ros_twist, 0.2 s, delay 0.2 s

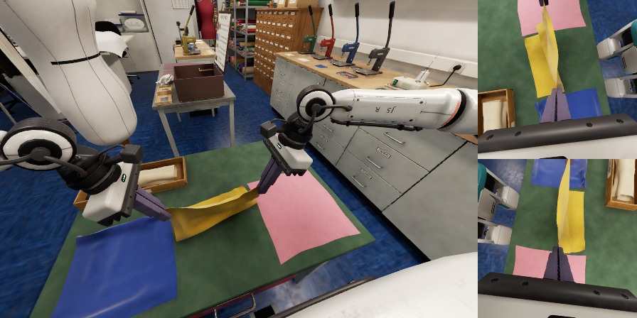R 396 -172 919, 0 32 -95, 100 0 0, 2. L 396 96 919, 0 -33 -95, -100 1 0, 2. Base. Head -17 43. Camera 149 -25 1298, 70 -22 -68, -30 -95 0

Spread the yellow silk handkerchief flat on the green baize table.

right_twist: {linear: {x: -0.094, y: -0.003, z: -0.100}, angular: {x: 0.00, y: 0.00, z: 0.00}}
right_gripper: {position: 0.000}
left_twist: {linear: {x: -0.099, y: -0.002, z: -0.093}, angular: {x: 0.00, y: 0.00, z: 0.00}}
left_gripper: {position: 0.000}
cmd_vel: {linear: {x: 0.000, y: 0.000}, angular: {z: 0.00}}
head: {pan: 0.00, tilt: 0.00}
